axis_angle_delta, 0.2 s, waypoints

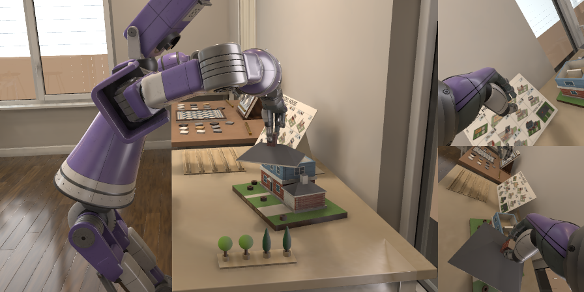R 441 -72 253, 1 -1 -100, 46 89 0, 17, tips 15 32 124, 24 64 125, 6 64 126, -10 42 56. L 421 413 317, 40 -14 -91, -85 31 -42, 12, tips 14 -33 124, 23 -61 125, 6 -61 125, -10 -40 66. Base. Camera 150 -1354 592, 10 96 -27, 99 -11 -2

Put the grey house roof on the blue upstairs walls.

right position: 3.0 4.1 1.2; rotation: 0.00 -0.04 -1.00 16.5; gripper: 0.2; thumb: 0.0 1.6 -0.6; index: -0.1 -0.8 -0.2; middle: 0.0 -0.8 -0.4; ring: 0.0 0.1 0.0
left position: 0.0 0.0 0.1; rotation: -0.59 -0.76 -0.27 0.1; gripper: 1.3; thumb: 0.0 0.0 0.0; index: 0.0 -0.1 0.0; middle: 0.0 0.1 0.0; ring: 0.0 0.0 0.0
base: 0.0 0.0 0.0
